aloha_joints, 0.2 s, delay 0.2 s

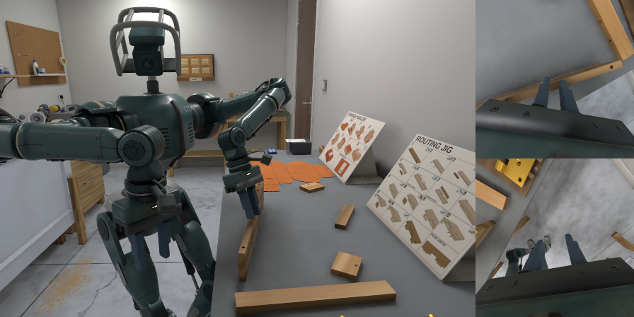R joints 111 62 -109 96 -81 88 -146, 467 -350 150, 0 -1 -100, -2 -100 1, 40. L joints 109 11 -112 104 -98 67 -86, 449 -14 104, 36 -2 -93, -3 -100 1, 19. Torso joints 357. Base. Camera 901 -631 472, -61 75 -27, 78 63 -2
[1.903, 0.185, -1.963, 1.820, -1.705, 1.177, -1.497, 0.18, 1.930, 1.078, -1.906, 1.675, -1.413, 1.544, -2.554, 0.37, 0.357, 0.000, 0.000, 0.000]

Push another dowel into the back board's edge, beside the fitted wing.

[1.876, 0.169, -1.982, 1.798, -1.712, 1.167, -1.503, 0.18, 1.928, 1.073, -1.906, 1.664, -1.410, 1.546, -2.560, 0.37, 0.356, 0.000, 0.000, 0.000]
